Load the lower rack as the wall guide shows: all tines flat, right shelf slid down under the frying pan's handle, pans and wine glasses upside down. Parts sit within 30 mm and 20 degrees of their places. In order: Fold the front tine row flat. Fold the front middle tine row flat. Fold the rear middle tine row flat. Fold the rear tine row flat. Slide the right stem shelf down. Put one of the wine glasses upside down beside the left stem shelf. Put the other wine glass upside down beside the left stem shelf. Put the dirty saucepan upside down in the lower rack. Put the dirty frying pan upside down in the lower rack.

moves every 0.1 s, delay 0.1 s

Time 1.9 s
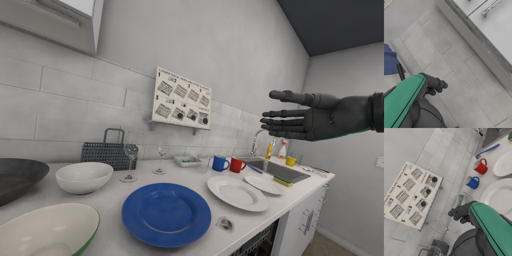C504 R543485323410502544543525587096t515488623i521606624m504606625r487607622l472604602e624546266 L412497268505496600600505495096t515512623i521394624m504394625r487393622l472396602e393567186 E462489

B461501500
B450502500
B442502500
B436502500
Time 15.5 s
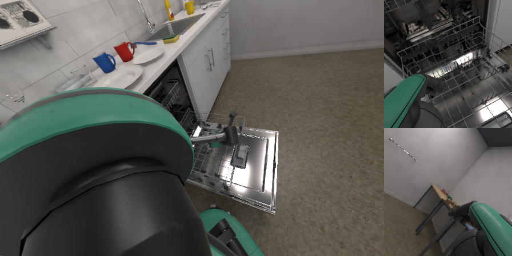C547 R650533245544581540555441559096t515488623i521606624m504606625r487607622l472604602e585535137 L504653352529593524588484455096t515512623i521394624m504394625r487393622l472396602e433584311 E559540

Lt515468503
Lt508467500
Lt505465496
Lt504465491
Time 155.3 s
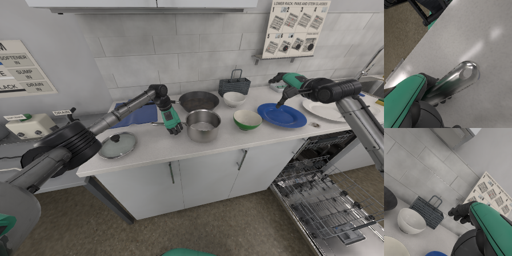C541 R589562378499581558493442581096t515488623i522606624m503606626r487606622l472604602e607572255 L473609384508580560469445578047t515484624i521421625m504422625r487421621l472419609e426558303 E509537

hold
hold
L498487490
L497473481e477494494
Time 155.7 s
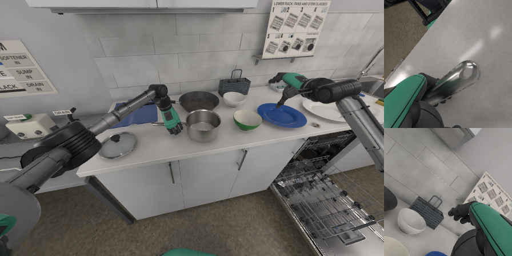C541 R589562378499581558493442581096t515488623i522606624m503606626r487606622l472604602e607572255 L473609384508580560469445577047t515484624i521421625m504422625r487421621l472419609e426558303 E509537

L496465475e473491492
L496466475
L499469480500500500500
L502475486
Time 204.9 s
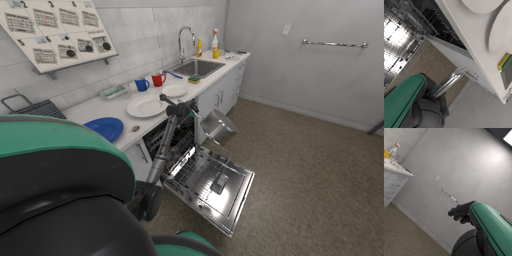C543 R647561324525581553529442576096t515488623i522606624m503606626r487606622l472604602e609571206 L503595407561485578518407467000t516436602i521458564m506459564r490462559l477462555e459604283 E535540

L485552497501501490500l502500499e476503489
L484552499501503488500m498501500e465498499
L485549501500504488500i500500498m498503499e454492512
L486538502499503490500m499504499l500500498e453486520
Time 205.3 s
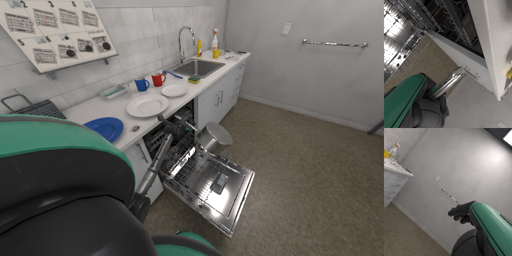C543 R647561324525581553529442576096t515488623i522606624m503606626r487606622l472604602e609571206 L497616406560474576507408463000t516436602i520458564m505458564r490462559l479462555e449605278 E535540

L491526502499503492500m501505498l499500498e457481526
L496518501499503493500
L495519501498503494500
L491520502497502494500i500501500m501500500l501501501
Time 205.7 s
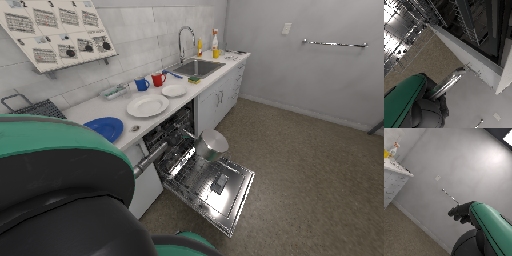C543 R647561324525581553529442576096t515488623i522606624m503606626r487606622l472604602e609571206 L494629406560466573497409460000t516436602i521458564m505460564r490462559l478462554e432599287 E535540

L487515503
L493506501497501497500i500501499l501501501
Lm500502500
Li500501498m500504500l501500499
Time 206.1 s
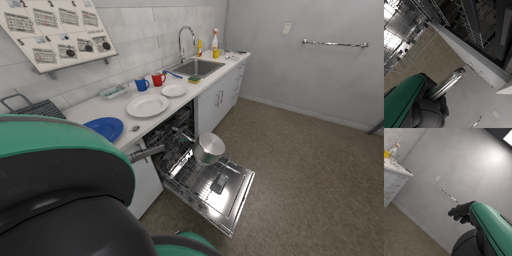C543 R647561324525581553529442576096t515488623i522606624m503606626r487606622l472604602e609571205 L490636407559464572493409460000t516436602i521458564m505458564r490462559l478463556e424588299 E535540

Lm501505499l501499497
L500498500
Li500500499m501500500l500500499
R500502499 L500501500498500497500l499501500
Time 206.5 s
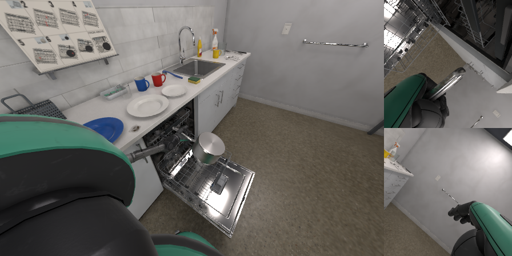C543 R647561324525581553529442576096t515488623i522606624m503606626r487606622l472604602e609571206 L490635407560464571493409460000t516436602i521458564m506460564r490462559l479462554e424588299 E535540

R500506499e500507501 L500505500i499499499e500505502
R500511499e500514502 L500510500m499502500l499501500e499512501
R500517500e501520503 L501515499i499500498m499504499l500501499e498518499
R500519500e502522502 L501517500497500498500i499502498m499505499l501501498e497520500
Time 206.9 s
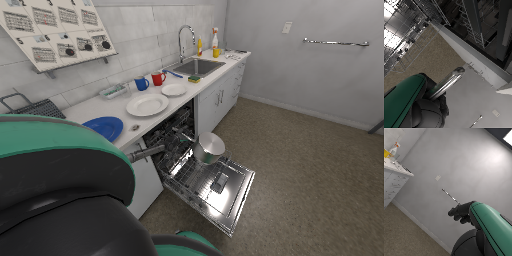C543 R646561323525581553529442576096t515488623i522606624m503606626r487606622l472604602e608572205 L490636406560463571492409459000t516435602i520457564m505458564r490462559l477463555e424588299 E535540

R500523500e502525502 L500521500e498522501
R500526499e501527501 L499525500e499522503
R500526500500500500500e501526501 L500525499i501500499m501500500l501499500e500521504
R500524500e502524501 L500522500i502500499l502498500e499520503
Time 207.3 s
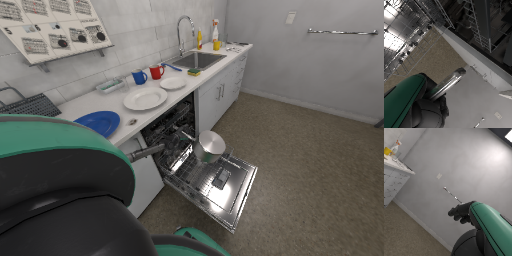C544 R645562321525581553529442576096t515488623i522606624m503606626r487606622l472604602e607573203 L488637404560463571492409460000t516436602i520458564m504460564r490462559l478463554e422588297 E535540

R500519499e503523502 L500518500i502499499l502498500e497520501
R500519499e503523502 L500518500497500498500m502502500e496521501
R500520499e504524502 L500520499i500500498m502503499l501500499e497521501
R500521500e504524502 L500519500i498501498m502505499l500502498e496521501
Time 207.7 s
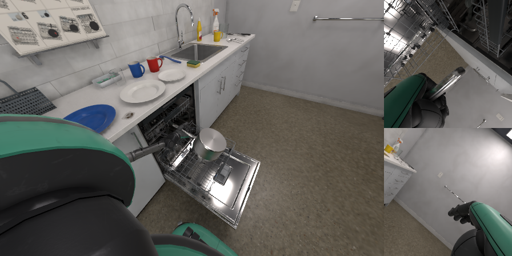C546 R643562319525581553529442576096t515488623i522606624m503606626r487606622l472604602e606574201 L486637401560463572492409460000t516435602i522457564m505458564r490462559l479461555e420587294 E535540

R500521500e504525502 L500519500e497522501
R500521499499500501500e504525502 L500519500e497522501
R500521499e504525502 L500520499i500501500m499500500l500501500e497522501
R500520499500500500500e505524501 L500519500e496522501
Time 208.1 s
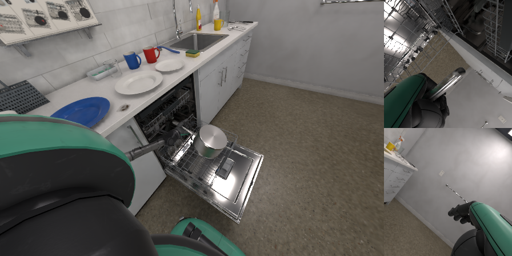C548 R640561316524582552529443577096t515488623i522606624m503606626r487606622l472604602e605573198 L483635397560464572493409460000t517436602i521458564m506460564r490462559l478463554e417587290 E535540

R500523499e504526501 L500521499497500498500i500501499e497523501
R500522500e504526501 L500520500m500502500l500499499e497523501
R500521500e504526502 L501519500i499502498m500503500e497523501
R500521499e505526502 L500520500m501505500e497523501
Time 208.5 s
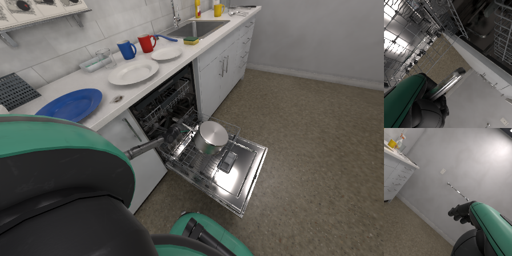C550 R637559312524582552529443577096t515488623i522606624m503606626r487606622l472604602e604573195 L480634393559464572493409460000t516435602i521458564m505459564r490462559l478463555e413585286 E535540

R500522499e505527502 L500521499e497524500
R500522499e505527502 L500521499e497524500
R500521499e505526503 L501519500i500499499m500499500l501501500e497524500
R500521500e505526503 L500520500l502502500e497524500
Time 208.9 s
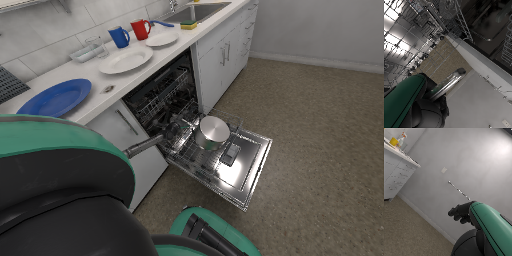C552 R634557309524582552528443577096t515488623i522606624m503606626r487606622l472604602e603572192 L476631388559464572493409460000t516436602i521458564m505460564r490462559l477462555e409584280 E535540

R500521500e506527503 L500520500l502502499e497524500
R499521499e506527503 L500520499m501502500e497525499
R499521499e506527503 L500519500i500501498m501504500l501501497e498525499
R500520499e506527503 L500519500i499502498m501505499l500500497e498524499
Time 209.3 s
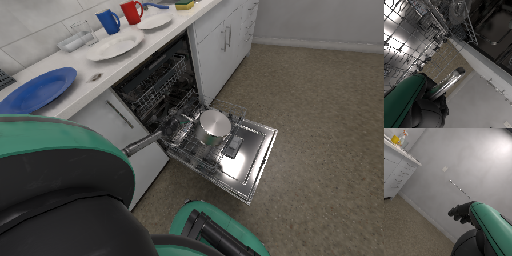C555 R630553305523582552528443577096t515488623i522606624m503606626r487606622l472604602e602571188 L471627383558464573494409460000t516435602i521457564m505458564r490462559l479463555e405582274 E535540

R500520499e506527503 L501519500e498525500
R500521499e507528504 L501519500e498525499
R500520499e507528504 L500519500i500500499m500500501l500499501e499526498
R500519499e507527504 L500519500l500499502e499526497
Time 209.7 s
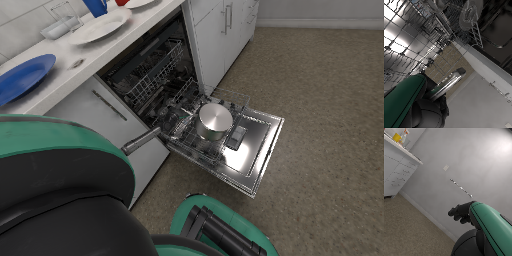C557 R626548301522582553527443577096t515488623i522606624m503606626r487606622l472604602e602568185 L466622377557464574494409460000t516436602i520458564m505460564r490462559l478463554e401579267 E535540

R499516499e508526504 L500516500m501500500l500498502e500527496
R499513499e509525506 L500511501m501502500l500499501e503530491
R499508499e508520506 L500507500499500497500l501500499e504526490
R499503498501500499500e505511503 L501502500i500502498m500505499l501502497e501514496
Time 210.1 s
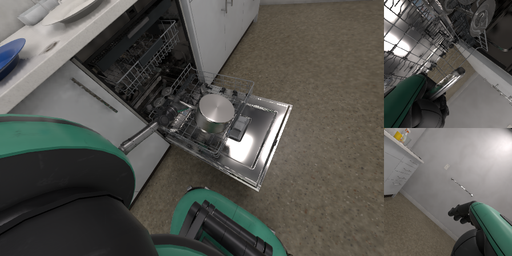C559 R621541297522582553526443578096t515488623i522606624m503606626r487606622l472604602e603565184 L461616371556464575495408460000t516435602i521457564m506458564r490462559l478461556e397576257 E535540

R499498498e501503500 L501498500e499503501
R499498498 Le499498502
hold
L500501500i499500499m500499500l501500500
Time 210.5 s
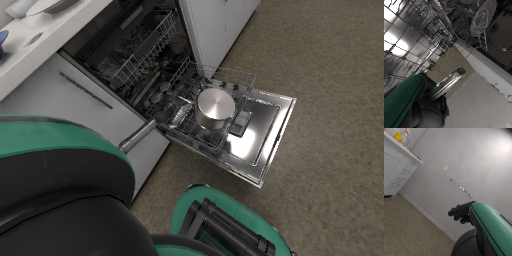C560 R620536296522581554525441577096t515488623i522606624m503606626r487606622l472604602e604563183 L459611370555462574494409458000t516436602i521458564m505460564r490462559l478463554e396575254 E535540

hold
hold
L499500500i499500499m501502501l500500499
Lm502504501
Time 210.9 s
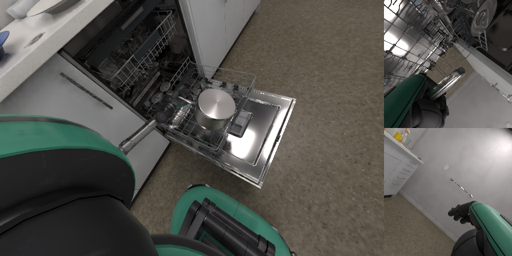C560 R620537296522581554525442577096t515488623i522606624m503606626r487606622l472604602e603563183 L459611370555463574494409458000t516435602i521458564m505458563r490462559l478462555e397576254 E535540

Li499501498m502504500l499501498
hold
hold
hold
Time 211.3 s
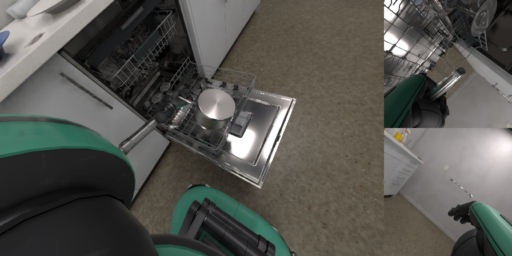C560 R620537296522581554525442577096t515488623i522606624m503606626r487606622l472604602e603563183 L459612370555463574494409459000t516435602i520458564m506460564r490462559l477463554e397576254 E535540

hold
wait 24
L485508502491499500500
L471518503485498503500
L469528501485497503500
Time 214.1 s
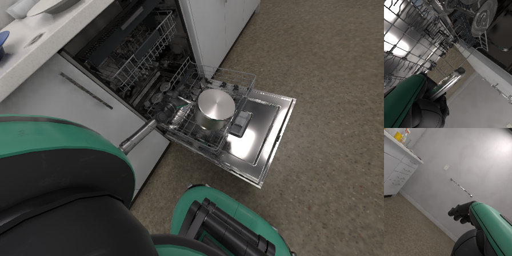C560 R620537296522581554525442577096t515488623i522606624m503606626r487606622l472604602e603563183 L458613370556465575495408461000t516435602i520458564m506460564r490462559l477463554e399578252 E535540

L480531500489498502500i501501500m499500500l502500500
L492534499493499501500l503499501
L496534499m499501500e506505508
L498533499497500499500i500502499m500503500l502500500e521515501
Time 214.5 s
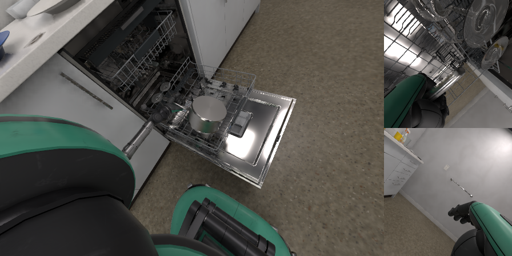C560 R620537296522581554525442577096t515488623i522606624m503606626r487606622l472604602e603563183 L449626371555479581502404473000t516435602i521458564m505459563r490462559l478462555e403581249 E535540

L499532499497500499500m501504500l501501498e534522495
L500530499498500499500i499503498m502505500l500502497e535520497
L500529499e530515501
L500528499498499499500i499500500m500500501l499500499e526511505
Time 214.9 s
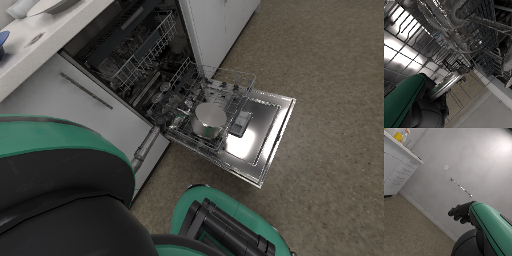C560 R620537296522581554525442577096t515488623i522606624m503606626r487606622l472604602e603563183 L449639370556480581504404473000t516436602i521458564m505460564r490462559l479462555e416590248 E535540

L500525499498499499500m500499500e522508507
L500516499i499499499l499499500e512503506
Le500500504
Lm501503501l500500499e494498502
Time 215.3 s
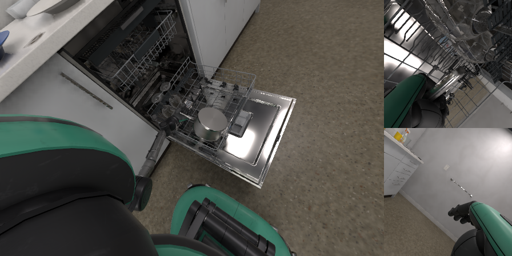C560 R620537296522581554525442577096t515488623i522606624m503606626r487606622l472604602e603563183 L449649370555480581505404472000t516435602i520457564m505458563r490462559l477462555e427594249 E535540

Li500501498m501504500l502501499e494499501
Le495499501
Le496499501
Li500501500m500500501l500500499e496498502
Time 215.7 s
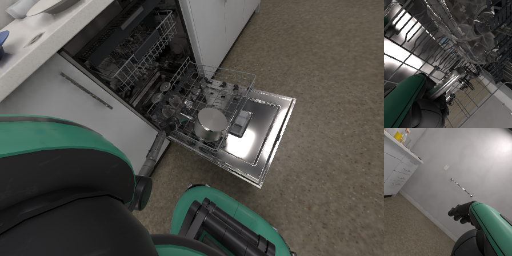C560 R620537296522581554525442577096t515488623i522606624m503606626r487606622l472604602e603563183 L449649370555480581505404473000t516435602i521457563m505459563r490462559l478462555e426594249 E535540

Li500502500e496498502
L500500500498500499500l500501499e496499502
Li500503499m501503500e496499501
Lm501504500l500501498e495499501
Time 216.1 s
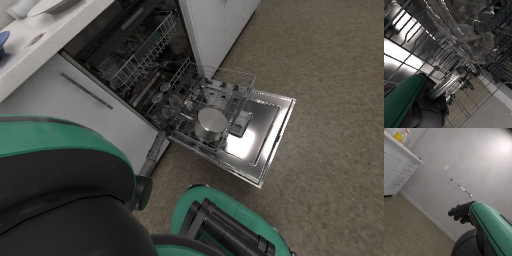C560 R620537296522581554525442577096t515488623i522606624m503606626r487606622l472604602e603563183 L449649370555481581506404473000t516435602i521458564m505458564r490462559l478462555e427594249 E535540

L500499500i499503498m501505499e495499501
Le496499501
Le496499502
Li500499499m500499500l501499501e496499502
Li500498499l502499501e496499502
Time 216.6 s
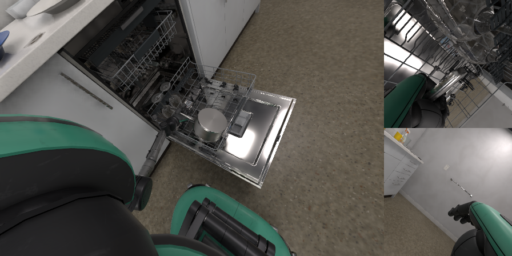C560 R620537296522581554525442577096t515488623i522606624m503606626r487606622l472604602e603563183 L449649370555481581506404473000t516436602i521459564m505461563r490462559l477463554e427594249 E535540

Li500497499l502499502e496499502
Li500499499m501502501l502500500e496499502
Li499501499m501503501l501501499e496499502
Li499503498m501504500l500502497e496499501
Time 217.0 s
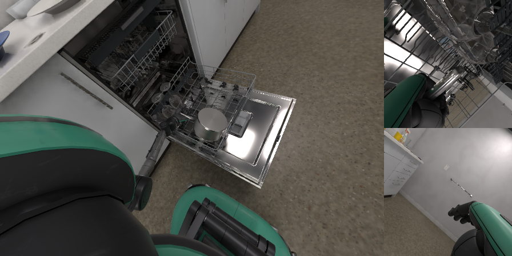C560 R620537296522581554525442577096t515488623i522606624m503606626r487606622l472604602e603563183 L449649370556481581506404473000t517434601i521456563m505458563r490462559l479462556e427594249 E535540

Le496499501
Le496499501
Li500501500m500500501l500499500e496499502
Lm500501501e496499502
Li501501500l499499500e496499502
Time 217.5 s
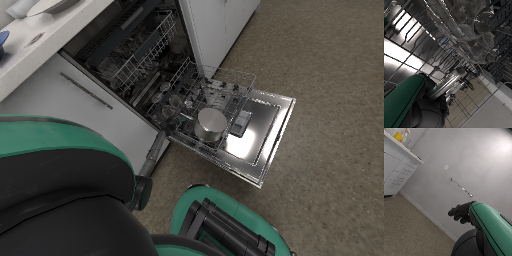C560 R620537296522581554525442577096t515488623i522606624m503606626r487606622l472604602e603564183 L449649370556481581506404473000t516435602i521458564m505459563r490462559l478462555e427594249 E535540

Li500502499m501503500e496499502
Lm501504501l500501499e496499502
Li499503498m502504500e496499501
Le496499501
Li499500499m500500501l502500499e496499501
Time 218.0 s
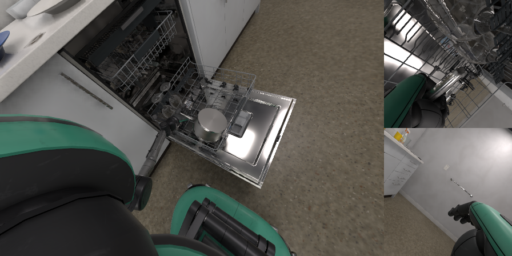C560 R620537296522581554525442577096t515488623i522606624m503606626r487606622l472604602e603563183 L449649370556481581506404473000t517436602i521458564m506460563r490462559l477462555e426594249 E535540

Le496499501
Ll503500499e497499501
Lm500501500l502501499e496499502
Lm501502500e496499502
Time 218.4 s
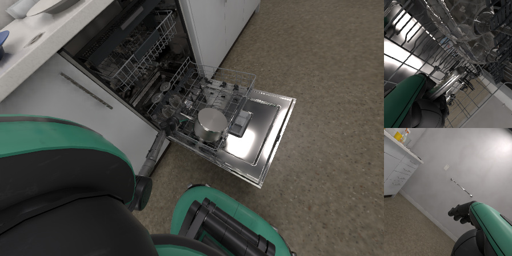C560 R620537296522581554525442577096t515488623i522606624m503606626r487606622l472604602e603563183 L449649370555481581506404473000t516435602i520457564m505459563r490462559l479462555e427594249 E535540

Li500502498m501503500l499502499e496499502
Le496499502
Le495499502
Le495499502
Le496499502
Le496499502
Le496499502
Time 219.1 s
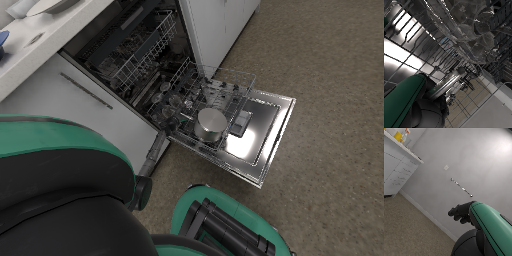C560 R620537296522581554525442577096t515488623i522606624m503606626r487606622l472604602e603564183 L449649370556481581506404473000t516435602i521458563m505459563r490462559l478464555e427594249 E535540

Le495499502
Le496499502
Le496499501
Le496499502
Le495499502
Le495499502
Le496499502
Le496499502
Le496499502
Le496499502
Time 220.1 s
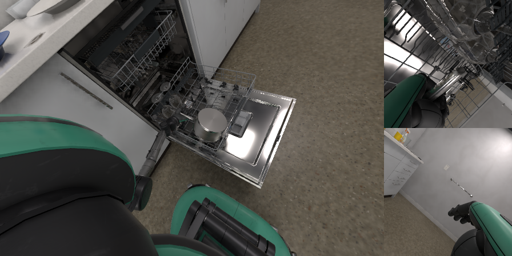C560 R620537296522581554525442577096t515488623i522606624m503606626r487606622l472604602e603563183 L449649370556481581506404473000t516435602i521458563m505459563r490462559l478464555e427594249 E535540

Le496499502
Le496499502
Le495499502
Le495499502
Le496499501
Le496499501
Lt494509508i500502503m500501506r500501506l501501505e496499502
Lt488526516i500501504m501499508r500500507l501500506e495499502
Lt489527515i501500506m501499508r500500507l501499506e496499502
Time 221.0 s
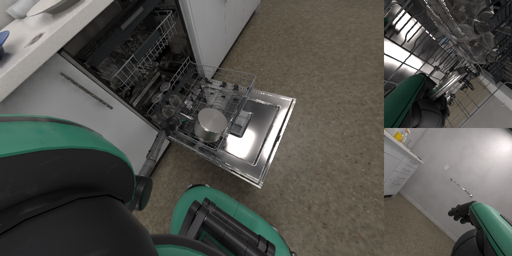C560 R620537296522581554525442577096t515488623i522606624m503606626r487606622l472604602e603563183 L449649370555481581506404473000t515440607i521459565m505460565r490463562l478465558e427594249 E535540

Lt492531512i501499507m501499508r500499508l502498507e496499501
Lt497524508i501501504m500498508r500499508l501498507e497499501
Lt501504504i500503502m499498508r500498508l501498507e497499501
Lt503487499i499503501m499498507r500498508l499498507e498500501
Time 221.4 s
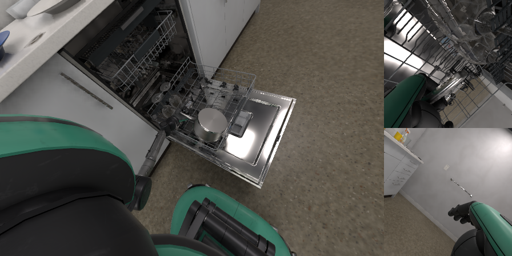C560 R620537296522581554525442577096t515488623i522606624m503606626r487606622l472604602e603564183 L449649370555481581505404474001t504476623i522460572m506458577r490462572l479462567e426594250 E535540

L500499500500500500500t503483498i499503502m500500506r500498507l498498507e499500501
Lt502487497i499502502m500501504r500499506l498497507e499500501
L500499500i500502503m500501504r500500505l499497507e499500501
Li500502503m500501504r500501504l499498505e499500500
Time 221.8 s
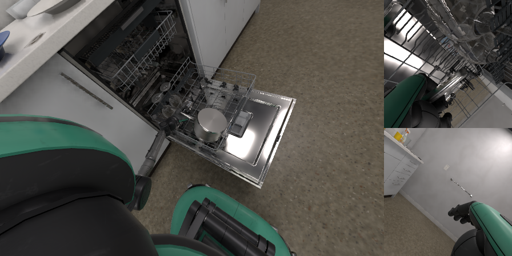C560 R620537296522581554525442577096t515488623i522606624m503606626r487606622l472604602e603564183 L449649370555481581505404474000t507458621i521463574m506458584r490460581l477460576e426594250 E535540

L500501500502500501500t501498500i500502503m500501504r500501504l500501503e499500500
Lt502497500i500501503m500501504r500501504l500503501e499500501
Lt502497500i500501503m500501504r500501504l500503501
Li500501504m500501504r500500504l500502502
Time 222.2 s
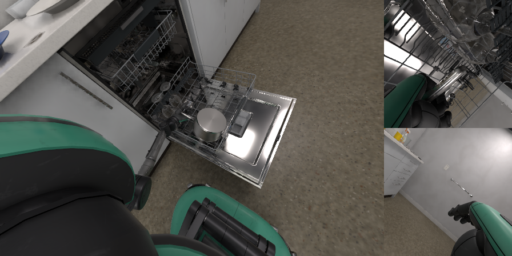C560 R620537296522581554525442577096t515488623i522606624m503606626r487606622l472604602e603563183 L449649370556479580506404472000t508457621i521465578m506459588r490461587l476461580e426594250 E535540

L500499500499499500500t502496500m500501504r500500504l500500503
L499501499496499502500i499501503m500500504r500500504l500500503
L498503498492498504500i499501503m500500504r500500504l500500503
L497505497490497506500t502495499i499501504m500500504r500500504l500500503e459481511
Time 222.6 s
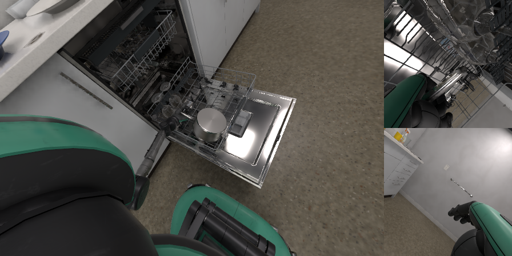C560 R620537296522581554525442577096t515488623i522606624m503606626r487606622l472604602e603563183 L449650370556483581508404475000t508460623i521466580m506459590r490461592l477462583e424593250 E535540

L498504496491498505500r500500504l500499503e464481513
L499503497492499505500m500500504r500499504l500499504e477487509
L498504498492498504500i500501504m500500504r500499504e493496503
L497503500492497504500r500499504l499499504e508505495
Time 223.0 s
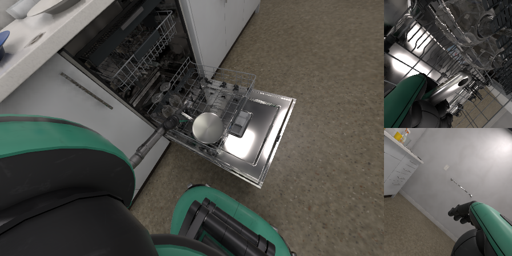C560 R620537296522581554525442577096t515488623i522606624m503606626r487606622l472604602e603563183 L449652369555497584516402486000t507461623i520466581m506459591r490461598l478461587e411586254 E535540

L496503499491497505500m500500504r500499504l499499504
L495505497488497507500i499500504r500499504l499498504
L495507497485496509500i499500504r500499504l499498504
L495507497484495510500m500500504r500499504l499498504
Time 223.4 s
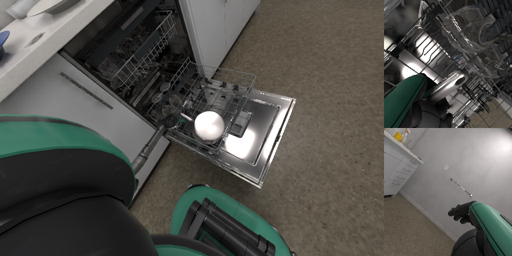C560 R620537296522581554525442577096t515488623i522606624m503606626r487606622l472604602e603564183 L447655368551513585524403501000t507461623i521467582m506459592r490459604l478459592e416590251 E535540

L495506496484495510500r499499504l498500502e524510503
L495505495483495510500r500498504l499501502e525509505
L496504495483496510500m499500504r500498504l500502501e526508508
L496503495483496510500t503494499r500498504l501504500e523505512
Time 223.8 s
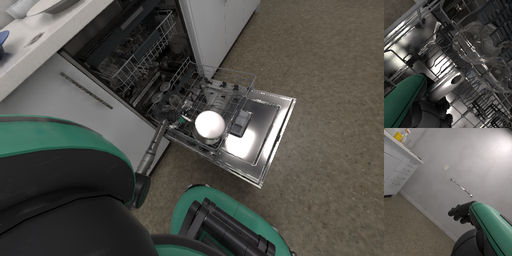C560 R620537296522581554525442577096t515488623i522606624m503606626r487606622l472604602e603563183 L444659366542539582537410523000t506462623i521467582m506459593r489457609l477457596e425593251 E535540

L497503494483496510500r500498504l500503500
L497502495484495510500r499497504l499502501
L497502495484496510500i499500504r499497504l498500502
L497502495483496510500l497499503e514499522
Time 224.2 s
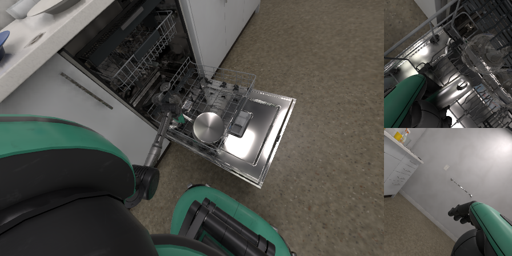C560 R620537296522581554525442577096t515488623i522606624m503606626r487606622l472604602e603563183 L442661363530561573547424544000t504464624i521467582m505459594r489454615l478458598e432595256 E535540

L497502495483496510500m500501504l496497504e519499523
L498501495483495509500l495495504
L498500495483496509500l495495504
L498499496483496510500m500500504l496495503
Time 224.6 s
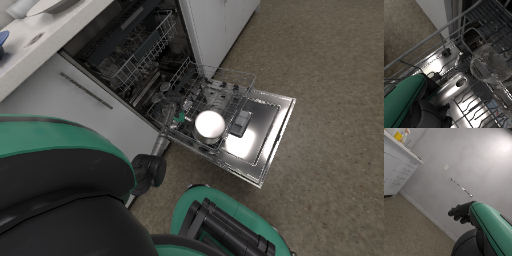C560 R620537296522581554525442577096t515488623i522606624m503606626r487606622l472604602e603563183 L440663361516579559553443562000t504465624i521467582m505460594r488452617l473453603e438594265 E535540

L498499495484496510500l498498502
L498498496484496510500l500501501
L498500496484496509500l502504500
L499503497486496508500l502504500
